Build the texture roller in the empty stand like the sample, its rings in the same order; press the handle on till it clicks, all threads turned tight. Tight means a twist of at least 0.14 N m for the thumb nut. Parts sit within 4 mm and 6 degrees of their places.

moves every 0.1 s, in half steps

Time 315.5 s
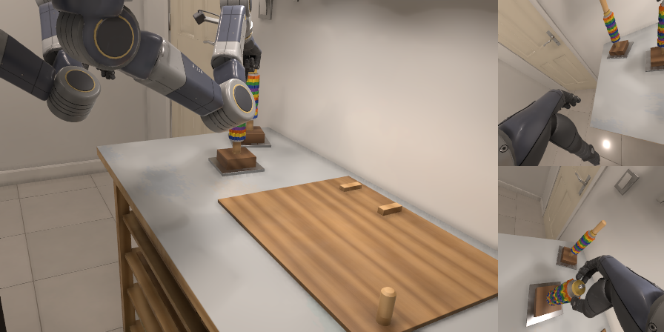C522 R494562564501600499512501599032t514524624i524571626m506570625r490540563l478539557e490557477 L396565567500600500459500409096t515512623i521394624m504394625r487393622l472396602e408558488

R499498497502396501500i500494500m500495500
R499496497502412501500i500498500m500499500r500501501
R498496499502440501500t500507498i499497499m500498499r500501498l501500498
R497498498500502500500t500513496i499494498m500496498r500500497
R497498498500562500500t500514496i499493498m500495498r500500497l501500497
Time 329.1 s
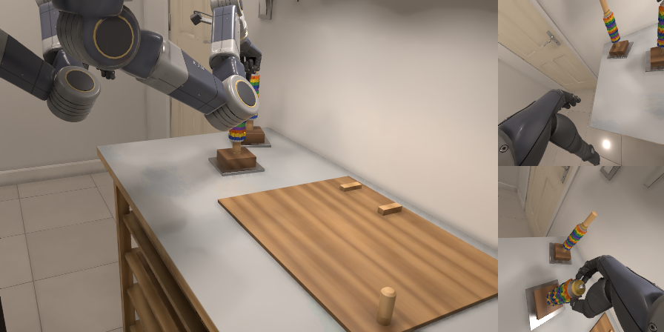C522 R494563564501600499533501595036t515521624i524572626m506572625r491540563l478540556e491555477 L396565567500600500459500409096t515512623i521394624m504394625r487393622l472396602e408558488

R499500497500392500500t500506500i499494500m500495500r499500504l500499504
R498498499502392501500
R498496499502404501500i500494500m500494500
R498496499502422501500i500498499m500499499
R497498498502468501500t501507498i500496498m500498498r500501499l501500499
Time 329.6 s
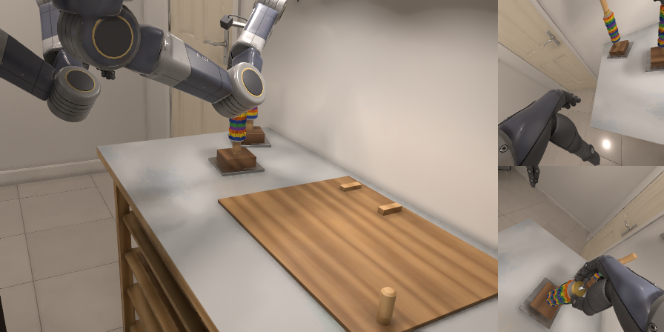C522 R495563564500600500453500588026t515526625i524566626m506567626r490540566l478539560e494549477 L396565567500600500459500409096t515512623i521394624m504394625r487393622l472396602e408558488

R497498498500536500500t501513497i499495499m500495498r500500497l501500497e504512486
R497498498498582499500t501514496i499494499m500494498
R497498498500600500500i499493499m500493498r500500497l501500497
R496498500500604500500t502513496i499493498m500492497r500500497l501501497
R495498501500606500500m500492498r500500497
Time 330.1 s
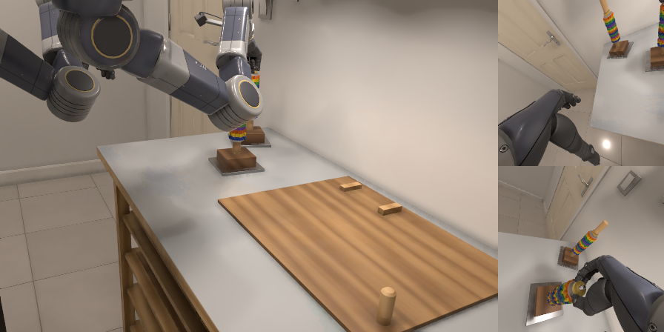C522 R495563563500600499520501598023t515528624i524565625m507567625r490540562l479539556e493555474 L396565566500600500459500409096t515512623i521394624m504394625r487393622l472396602e408557488

R495498504500608500500r500500497l500500498
R496498502500608500500r500501497l500500498e469480551
R497498501498596499500t501507499i500497500m500496499r500500499l500500499
R498498499498578499500t500501500i500501500m500500499r500500502l500500501
R497498498500532500500t500499500i500501500m500502500
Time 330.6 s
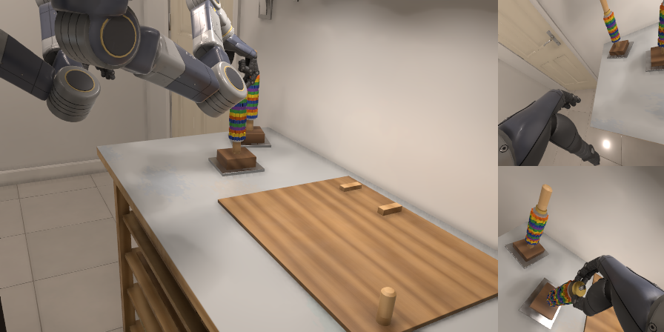C522 R494563564500600500591500541025t514526624i524566625m507568625r490540560l478540554e485551486 L396565567500600500459500409096t515512623i521394624m504394625r487393622l472396602e408558488

R497498498500464500500t500498500i500503500m500503500
R499498495498418499500t500496500i500504500m500503500e536520452
R500498493500400500500m500503500
R499500497500394500500
R498498499500392500500
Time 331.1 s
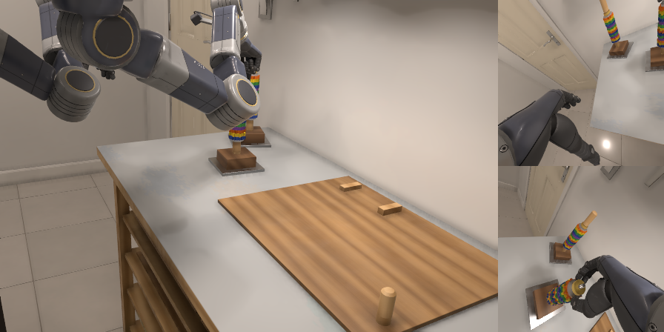C522 R495563564501600499542501591033t514523624i524570625m507572625r490540561l478540555e492555476 L396565566500600500459500409096t515512623i521394624m504394625r487393622l472396602e408558488

R498498499502392501500t501506500i500495500m499495500r500500505l500499505
R499498497502392501500t501506500
R499496497502404501500t501505500i499495500m500495500
R498496499502422501500i499499500m500499500
R497496498502470501500t500507498i499497499m500498499r500501499l501501499e504480509
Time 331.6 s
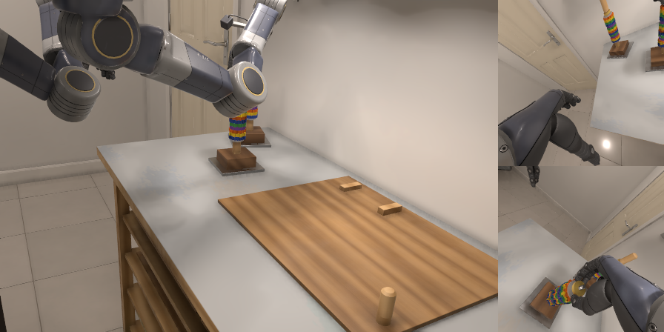C522 R495563564501600500453501588026t516526625i524567626m506567626r490540566l478539560e495549477 L396565567500600500459500409096t515512623i521394624m504394625r487393622l472396602e408558488

R497498498500536500500t500513496i499494498m500495498r500500497l501501497
R497498498500580500500t500514496i499493498m500494497
R494498499500600500500i499492498m500493497r500500497l501500497
R496498500500606500500r500500497
R496498502500606500500r500500497l500500498
